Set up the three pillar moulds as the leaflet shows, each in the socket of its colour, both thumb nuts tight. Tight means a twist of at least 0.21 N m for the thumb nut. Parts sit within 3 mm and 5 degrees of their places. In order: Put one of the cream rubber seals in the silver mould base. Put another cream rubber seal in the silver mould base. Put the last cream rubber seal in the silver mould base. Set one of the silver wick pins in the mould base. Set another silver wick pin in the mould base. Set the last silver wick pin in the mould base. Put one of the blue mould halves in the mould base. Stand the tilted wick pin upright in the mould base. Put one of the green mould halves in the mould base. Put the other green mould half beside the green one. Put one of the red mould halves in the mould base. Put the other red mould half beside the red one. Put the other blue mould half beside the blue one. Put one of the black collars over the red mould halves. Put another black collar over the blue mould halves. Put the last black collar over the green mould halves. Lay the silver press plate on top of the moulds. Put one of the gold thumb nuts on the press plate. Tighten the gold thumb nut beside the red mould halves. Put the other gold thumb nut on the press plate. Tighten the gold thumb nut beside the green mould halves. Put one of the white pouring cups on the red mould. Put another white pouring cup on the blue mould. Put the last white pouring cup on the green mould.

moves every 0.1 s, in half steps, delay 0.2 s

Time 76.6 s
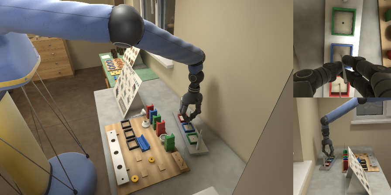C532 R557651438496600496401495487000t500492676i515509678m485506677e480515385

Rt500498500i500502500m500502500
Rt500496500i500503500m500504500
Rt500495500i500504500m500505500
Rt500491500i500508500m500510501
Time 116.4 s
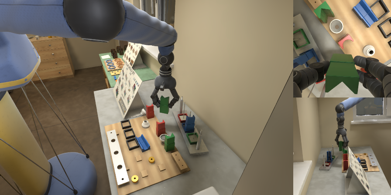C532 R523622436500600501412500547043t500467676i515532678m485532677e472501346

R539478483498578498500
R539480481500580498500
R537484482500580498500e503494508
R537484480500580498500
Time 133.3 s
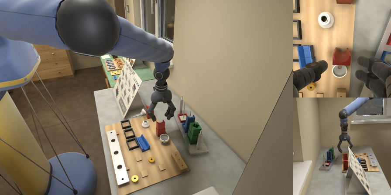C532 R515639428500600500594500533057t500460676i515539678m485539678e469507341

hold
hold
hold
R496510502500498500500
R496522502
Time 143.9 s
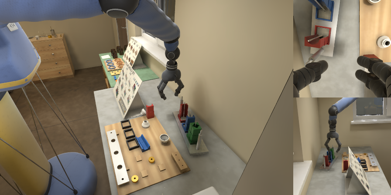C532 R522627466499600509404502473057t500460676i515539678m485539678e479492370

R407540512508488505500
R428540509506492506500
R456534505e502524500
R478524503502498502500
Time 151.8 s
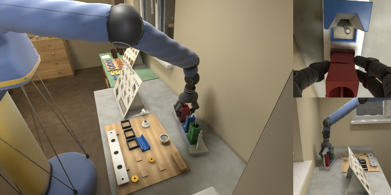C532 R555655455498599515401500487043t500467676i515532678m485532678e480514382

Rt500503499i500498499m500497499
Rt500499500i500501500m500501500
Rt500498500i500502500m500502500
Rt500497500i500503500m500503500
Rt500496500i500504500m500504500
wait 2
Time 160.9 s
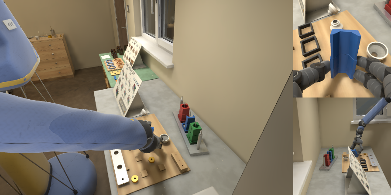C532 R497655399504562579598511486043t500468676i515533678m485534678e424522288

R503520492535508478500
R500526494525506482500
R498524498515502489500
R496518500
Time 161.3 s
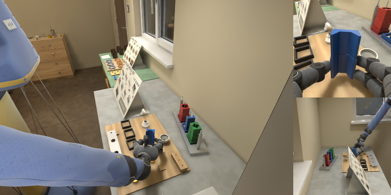C532 R499658397514542590599503484043t500468676i515533678m485534678e421532288

R496508500502502498500
hold
hold
hold
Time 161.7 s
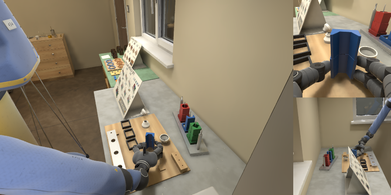C532 R499662397516537591599500483043t500468676i515533678m485534678e421536289

R500500500
R500504500
R498506500502500498500
R498508500
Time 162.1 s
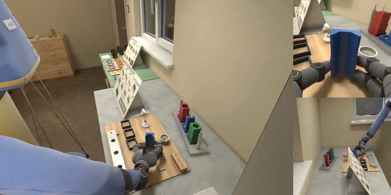C532 R499663397516537591599500483043t500468676i515533678m485534678e422536290

R498506500
R498504502
R498502502
R498502502
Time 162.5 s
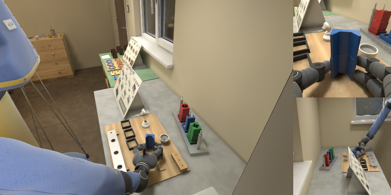C532 R499665397516536592599500483043t500468676i515533678m485534678e422538291

R498498500
hold
hold
hold
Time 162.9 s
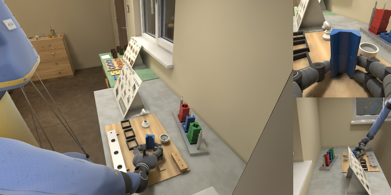C532 R499666397516536592598500483046t500467677i515535678m485535678e422539291

Rt500508498i500494499m500494499
Rt500501500i500499500m500499500
Rt500499500i500501500m500501500
Rt500497500i500503500m500503500
Rt500496500i500504500m500504500
Rt500493500i500505500m500505500
Ri500503500m500503500
Rm500501500
hold
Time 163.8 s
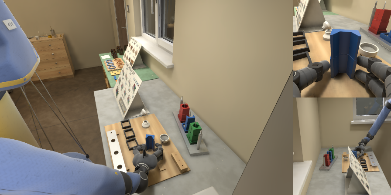C532 R499666397516536592598500483057t500461676i515539678m485539678e422539291

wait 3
R498494498
R496488494e502496500
R495482488e500488496
R495474482
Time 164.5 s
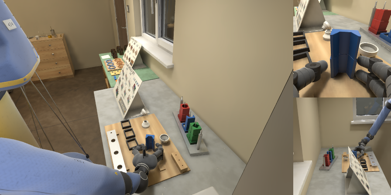C532 R499665396516536592598500483058t500459676i515539678m485539678e422538291

R493470478
R492468476
R494468474
R494468476
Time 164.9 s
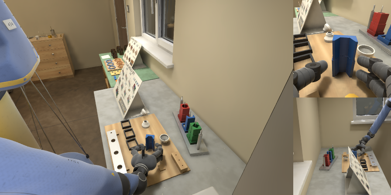C532 R498660392516537592598499483058t500459676i515539678m485539678e419533287

R495472480
R495478484
R495484490
hold
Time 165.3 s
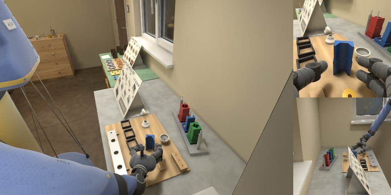C532 R497655387516537592598500483058t500459676i515539678m485539678e417529284

hold
hold
R498480502496498494500
R498464504491492487500
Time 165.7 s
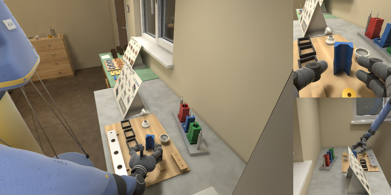C532 R497654387516537592599499483058t500459676i515539678m485539678e416528284

R501452508484484475500
R501452512480476465500
R503456514473466456500
R501464516469458450500
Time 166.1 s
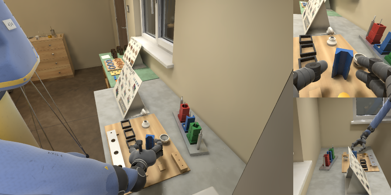C532 R497646388514543589598482493058t500459676i515539678m485539678e414521281

R501472516467452448500
R501478514467450448500e523474511
R503482516467446450500
R503484516469444452500
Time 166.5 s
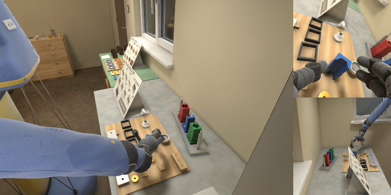C532 R498641391506558581581450530058t500459676i515539678m485539678e416515281

R501486516469442456500
R501486514471440458500
R501486516471438460500
R501486516471436462500e550484535
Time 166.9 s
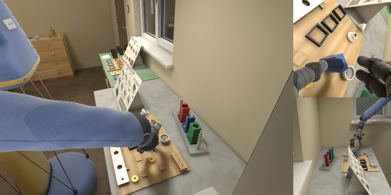C532 R498639393498573568541438567058t500459676i515539678m485539678e421511284

R501486518472436464500e555480539
R501488518474434466500
R501490516474432468500
R501488516474432470500
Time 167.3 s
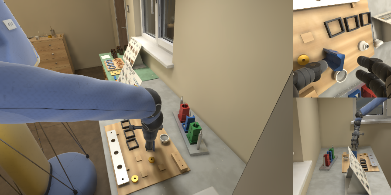C532 R499637395493586551489448585058t500459676i515539678m485539678e430507290

R499490516474430472500
R499492516472430474500e558476554
R499492516472430476500e560474558
R501492518473430478500e558476560
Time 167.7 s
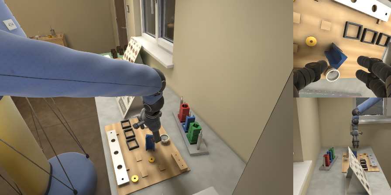C532 R499636397492595531439471574058t500459676i515539678m485539678e440504299

R499496516473430482500e560480562
R499500516473432484500e556482564
R499504514477444487500e548484559
R497510510481456491500e537496548
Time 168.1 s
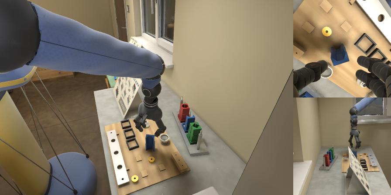C532 R499636400497600508406495533058t500459676i515539678m485539678e451499310

R496514506488472495500e526500536
R496514504494486496500e516506523
R498506502498496498500e509508509
R498502502
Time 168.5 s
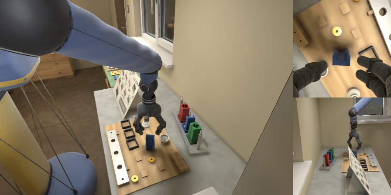C532 R499639401500600501401500517058t500459676i515539678m485539678e456497318

hold
hold
hold
R496508500
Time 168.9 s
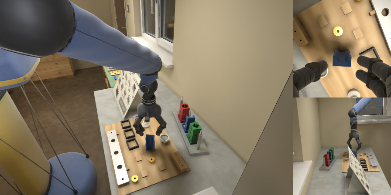C532 R500640401500600500401500516058t500459676i515539678m485539678e456498318

R498522500
R498536500
R500542500
R498550500
R498550500
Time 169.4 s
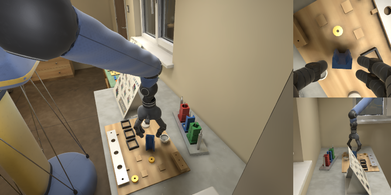C532 R500647401500600500401500517058t500459676i515539678m485539678e457502320

R496546500e511524519
R498536502
R496524502
R496514500
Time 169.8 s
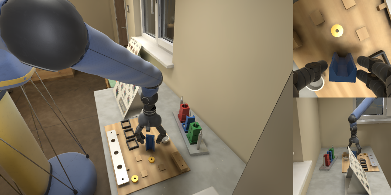C532 R500656401499600500401499517058t500459676i515539678m485539678e459506323

R498504500
hold
hold
Rt500505500i500495500m500495500
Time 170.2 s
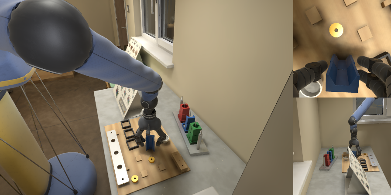C532 R500660401500600500401500517058t500459676i515539678m485539678e460507323

hold
Rt500505500i500495500m500495500
Rt500505500i500495500m500495500
Rt500501500i500499500m500499500
Rt500503499i500497499m500497499
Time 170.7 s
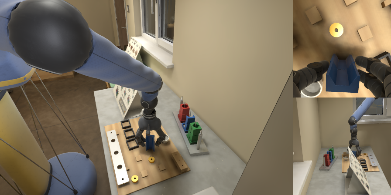C532 R500660401500600501401500517045t500466676i515533678m485533678e459507323

Rt500509497i500493498m500493498
Rt500514496i500489497m500490497
Rm500490498
Rm500490498
hold
Ri500490498m500490498
hold
R498488502
R500474502498498500500
R509454509
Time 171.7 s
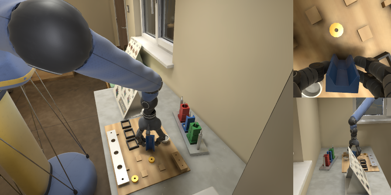C532 R500660401500600500401500517043t500467676i515532678m485532678e459507323

R521432519500496500500
R536416532500494500500
R555408543500492500500e522458533
R570410556500490500500e531456552
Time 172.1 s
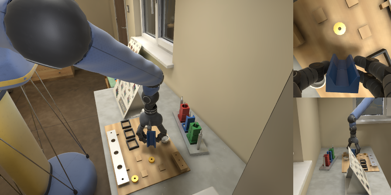C532 R504647404500600500401500514043t500467676i515532678m485532678e460502324

R584416565500488500500e538460568
R589424568500486500500
R593428570498486500500
R593432572498486500500
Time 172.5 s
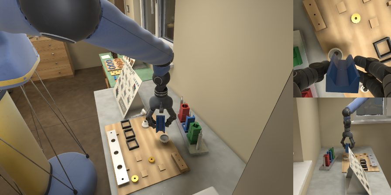C532 R518632414500600501400500507043t500467676i515532678m485532678e467493336

R593434574500486498500e538478598
R593444572500486498500e537482606
R593460570500486498500e536490616
R582490565500488498500
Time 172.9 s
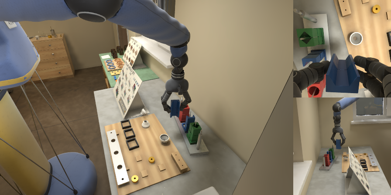C532 R538619429499600501400499496043t500467676i515532678m485532678e475488356

R567524552500490498500
R544556533500492498500
R521580517
R506590502
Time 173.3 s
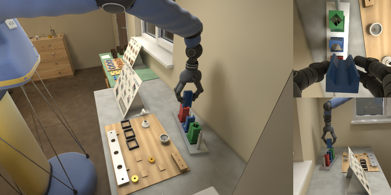C532 R555620442498600501401498488043t500467676i515532678m485532678e480492376

R500588494
R495576492
R495564492e499546518
R495548492
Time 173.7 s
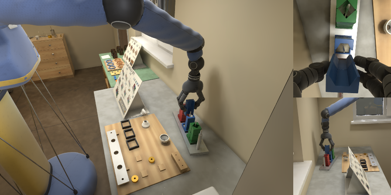C532 R557640443499600500401499487043t500467676i515532678m485532678e481504381

R496530496
R496518496
R498504498
hold
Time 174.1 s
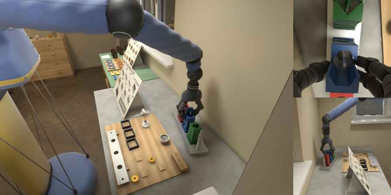C532 R557649441499600500401499487043t500467676i515532678m485532678e481508382

hold
R496498500
R496502496
R498504494
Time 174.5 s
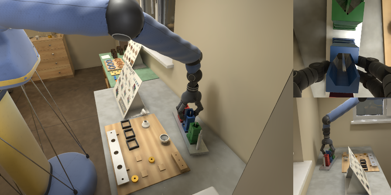C532 R557649441499600501401499487043t500467676i515532678m485532678e481509382

R497506492
R496508496500502500500
R496508496
R496508500
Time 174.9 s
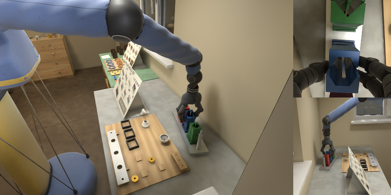C532 R557652440499600501401499487043t500467676i515532678m485532678e480510382

R496508500
R498508502
R498504500
hold
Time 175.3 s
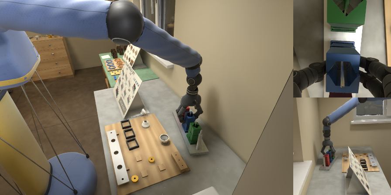C532 R557654440499600501401499488043t500467676i515532678m485532678e480512382

R498496500
hold
hold
R496498502t500509498i500492498m500492498
Rt500503499i500497499m500497499
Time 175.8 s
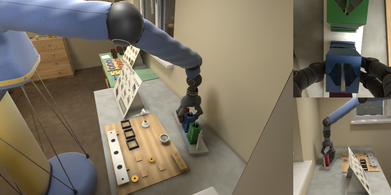C532 R557655440499600501401499488043t500467676i515532678m485532678e480513382

R498496500t500499500i500501500m500501500
R498496500t500498500i500502500m500502500
Rt500497500i500503500m500503500
Rt500497500i500503500m500503500
hold
Rt500498500i500502500m500502500
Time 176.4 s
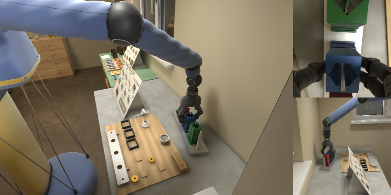C532 R557655440499600501401499488049t500464676i515535678m485535678e480513383

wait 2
R496494500i500501500
R496484502
R498470502
R498450502
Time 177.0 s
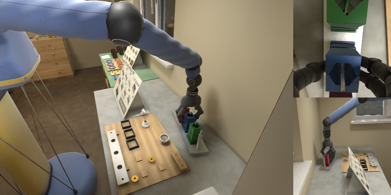C532 R557654440499600501401499488054t500461676i515538678m485537678e480512382

R494430498t500495500i500505500m500505500
R488412497t500494500i500506500m500506500
R480402493500498502500e500442474
R459406487500496502500
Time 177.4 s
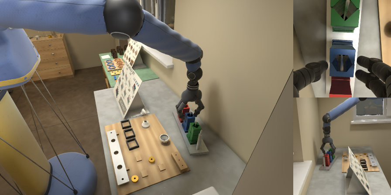C532 R556641439500600501401500488061t500458676i515541678m485541678e480504377

R439420480500494502500
R414450472500492502500
R399478464498490502500
R389508459498490502500e475494423
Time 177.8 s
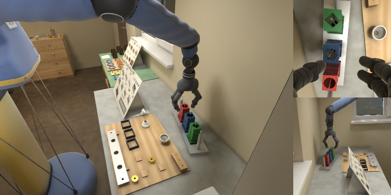C532 R545625435500600501401500484065t500456676i515543678m485543678e477492362

R387526461500488502500e476508431
R383538459500488502500e473518430
R385540459500490502500e474516434
R385546459500490502500
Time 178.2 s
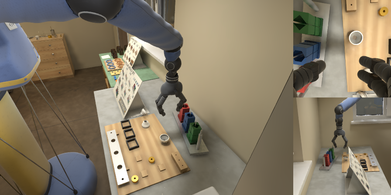C532 R522630427501600500403501476065t500456676i515543678m485543678e471491345

R387542461500488502500
R387546461500488502500
R389550461500490502500
R396552465500490502500e468550446
